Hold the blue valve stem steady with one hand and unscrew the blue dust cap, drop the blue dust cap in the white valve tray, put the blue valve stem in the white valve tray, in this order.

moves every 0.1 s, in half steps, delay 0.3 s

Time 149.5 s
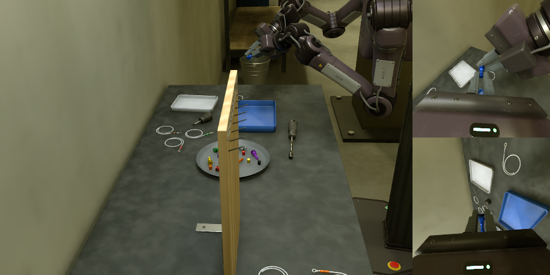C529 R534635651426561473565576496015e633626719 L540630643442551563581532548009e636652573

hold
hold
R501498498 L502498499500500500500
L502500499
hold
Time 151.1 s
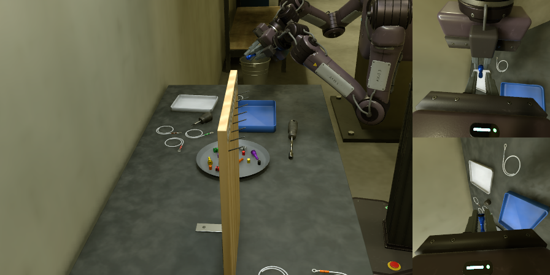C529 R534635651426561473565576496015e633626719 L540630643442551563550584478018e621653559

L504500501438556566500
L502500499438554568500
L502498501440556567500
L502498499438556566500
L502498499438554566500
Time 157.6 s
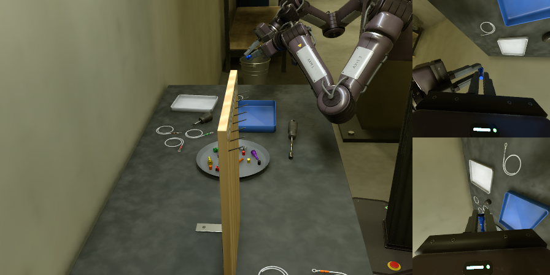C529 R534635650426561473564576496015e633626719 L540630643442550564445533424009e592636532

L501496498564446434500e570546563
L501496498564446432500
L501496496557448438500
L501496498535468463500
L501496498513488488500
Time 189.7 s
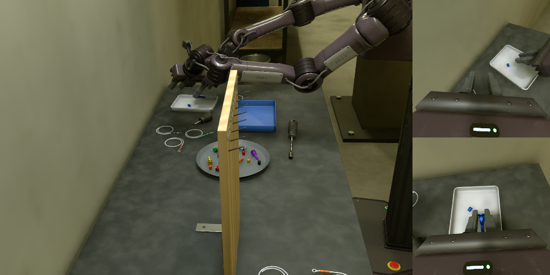C529 R481676655438577511517500599015e592603680 L466649619452568555586525544028e578628581

R504502501
hold
R505498503
hold
hold
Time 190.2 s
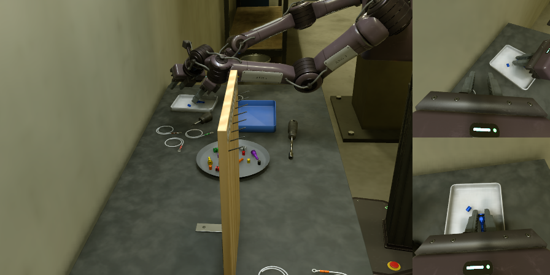C529 R480679655437577511517500599015e592604678 L466649619452568555586525544028e578628581

hold
hold
R509496502 L505498503
hold
R507496502
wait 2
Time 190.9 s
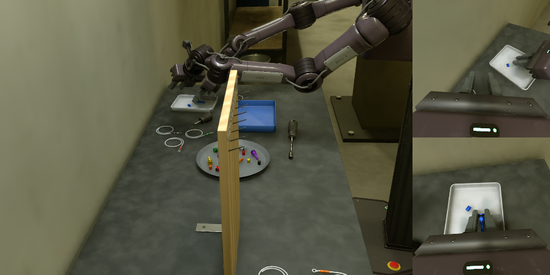C529 R480679655437577511517500599015e592604679 L466649619452568555586525544028e578628581

R504496501500500500517
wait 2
R504498501
hold
L502496501
R506494500
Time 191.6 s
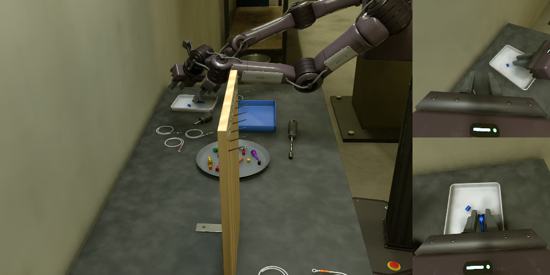C529 R480679655438577511517500599031e592604679 L466649619452568555586525544028e578628581

R507474502
R509452502
R516432504
R524422504
R535420505
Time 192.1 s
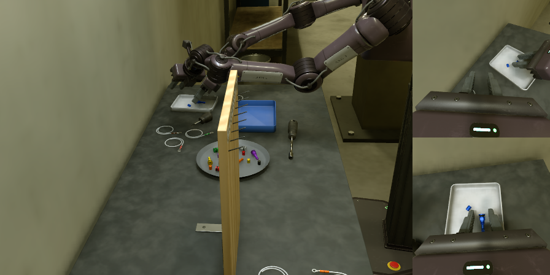C529 R481676655437577511517500599032e592602682 L466649619452568555586525544028e578628581

R545426504
R547438505
R543454504
R528476502
R511492501
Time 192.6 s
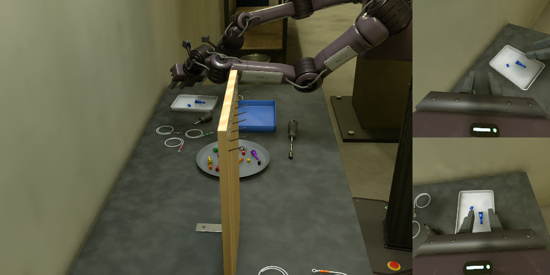C529 R489656656437577511517500599032e594597697 L466649619452568555586525544028e578628581

hold
hold
hold
hold
L504498501
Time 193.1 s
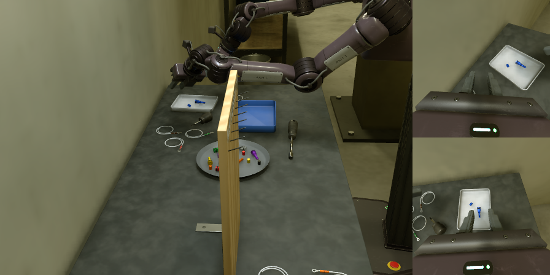C529 R493652656437577511517500599032e595597699 L466649619452568555586525544028e578628581

R502500499
hold
hold
hold
hold
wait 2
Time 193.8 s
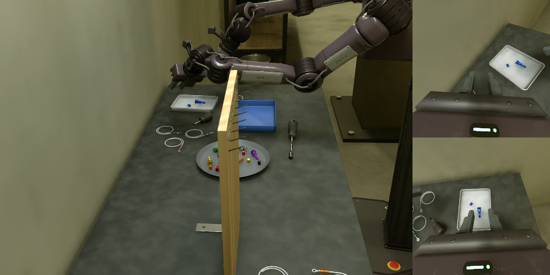C529 R493652656438577511517500599032e595597699 L466649619452568555586525544028e578628581

hold
hold
hold
hold
hold
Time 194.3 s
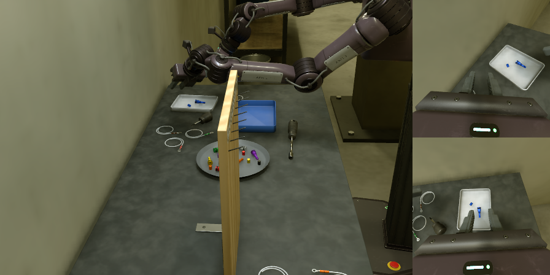C529 R493652656438577511517500599032e595597699 L466649619452568555586525544028e578628581

done
